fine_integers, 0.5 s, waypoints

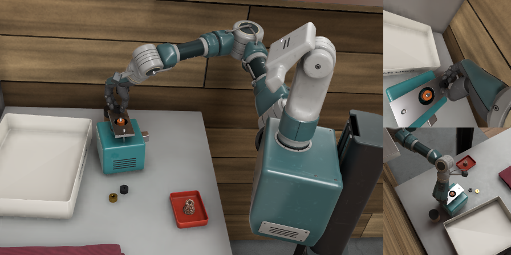R 547 -306 170, -1 2 -100, 89 -46 -2, 18, tips 14 27 124, 24 60 125, 6 59 125, -10 41 62, -21 40 56. Base. Camera 183 781 953, 9 -80 -59, -98 -19 11
54675,-30632,17031,-26619,-16230,1,1762,1443,2686,12414,2435,6004,12533,648,5893,12467,-978,4058,6234,-2092,3990,5648,0,0,0

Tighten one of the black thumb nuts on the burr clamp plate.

54378,-30874,16932,-31281,700,125,280,1733,4361,11924,2235,5102,12250,547,5191,12157,-971,4149,5671,-2122,4086,5322,0,-5,-3
